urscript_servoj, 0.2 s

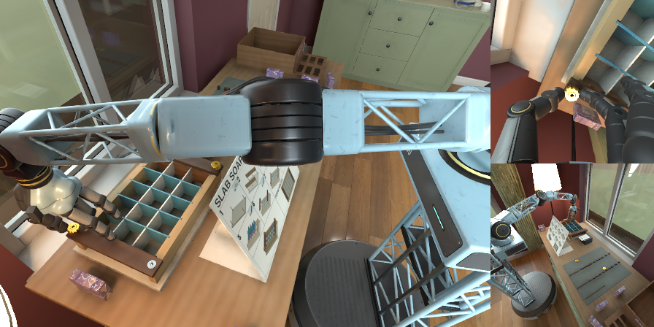R joints -25 80 -48 38 49 75 166, 976 193 117, 0 0 -100, -98 -20 0, 24, tips 0 -25 176, 30 95 176, 0 22 178, -30 95 177. Torso joints 604. Base. Camera 549 500 726, 4 -70 -72, -99 -12 6
servoj([-0.4409, 1.3893, -0.8410, 0.6568, 0.8598, 1.3101, 2.8911])
rq_move(215)
set_thumb([0.000, -0.025, 0.176])
set_index([0.030, 0.095, 0.176])
set_middle([0.000, 0.022, 0.178])
set_ring([-0.030, 0.095, 0.177])
set_torso([0.604])
set_base([0.000, 0.000, 0.0000])

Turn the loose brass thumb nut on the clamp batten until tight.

servoj([-0.4230, 1.3730, -0.7634, 0.6557, 0.7818, 1.2908, 2.7177])
rq_move(213)
set_thumb([0.000, -0.026, 0.176])
set_index([0.030, 0.096, 0.176])
set_middle([0.000, 0.023, 0.178])
set_ring([-0.030, 0.094, 0.177])
set_base([0.000, 0.000, 0.0001])
